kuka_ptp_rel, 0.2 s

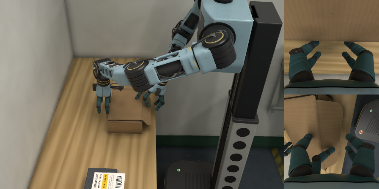R joints 23 23 -80 113 4 -88 -105, 320 -9 68, 38 4 -92, -92 -10 -38, 81, tips 19 -56 134, 19 42 131, -19 47 132, -19 2 128. L joints 66 6 -97 55 72 -67 -29, 524 30 63, 6 1 -100, -10 99 0, 60, tips 19 38 131, 19 -38 131, -19 -37 131, -19 38 131. Torso joints 829. Base. Camera 207 1138 1045, 10 -77 -63, -99 -12 0

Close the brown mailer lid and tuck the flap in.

R: PTP_REL {A1 0.60, A2 0.00, A3 0.53, A4 1.85, A5 0.82, A6 -2.00, A7 -0.23}
R: GRIP(80.4)
R: SET_thumb({thumb_x -1.1, thumb_y -10.5, thumb_z -5.9})
L: PTP_REL {A1 -0.03, A2 -0.03, A3 0.00, A4 -0.09, A5 0.02, A6 0.03, A7 -0.06}
